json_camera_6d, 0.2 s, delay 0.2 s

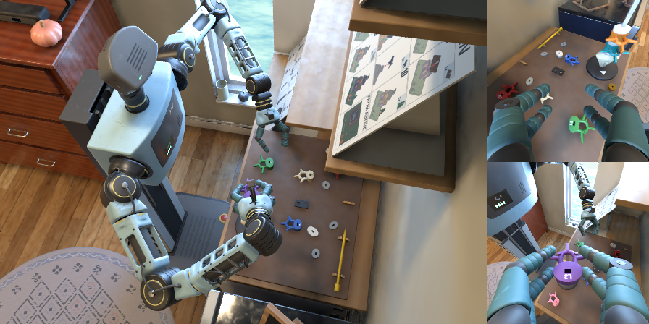R 20 80 1184, -11 -39 91, 98 -21 2, 33, tips 19 -25 131, 19 24 131, -19 27 131, -19 -27 131. L 111 -59 1547, 27 95 17, -96 28 -6, 50, tips 19 33 131, 19 -33 131, -19 -33 131, -19 33 131. Base. Camera 2257, -8 -50 -87
{"right": {"position": [0.020, 0.080, 1.184], "rotation": [-0.182, -0.895, -0.406, 0.977, -0.210, 0.024], "gripper": 0.033, "thumb": [0.019, -0.025, 0.131], "index": [0.019, 0.024, 0.131], "middle": [-0.019, 0.027, 0.131], "ring": [-0.019, -0.027, 0.131]}, "left": {"position": [0.111, -0.059, 1.547], "rotation": [0.110, 0.148, -0.983, -0.957, 0.283, -0.064], "gripper": 0.050, "thumb": [0.019, 0.033, 0.131], "index": [0.019, -0.033, 0.131], "middle": [-0.019, -0.033, 0.131], "ring": [-0.019, 0.033, 0.131]}, "base": [0.000, 0.000, 0.000]}

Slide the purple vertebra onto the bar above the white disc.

{"right": {"position": [0.011, 0.038, 1.213], "rotation": [-0.176, -0.899, -0.401, 0.981, -0.196, 0.009], "gripper": 0.033, "thumb": [0.019, -0.025, 0.131], "index": [0.019, 0.025, 0.131], "middle": [-0.019, 0.003, 0.123], "ring": [-0.019, -0.003, 0.123]}, "left": {"position": [0.111, -0.059, 1.547], "rotation": [0.110, 0.148, -0.983, -0.957, 0.283, -0.065], "gripper": 0.050, "thumb": [0.019, 0.033, 0.131], "index": [0.019, -0.033, 0.131], "middle": [-0.019, -0.033, 0.131], "ring": [-0.019, 0.033, 0.131]}, "base": [0.000, 0.000, 0.000]}
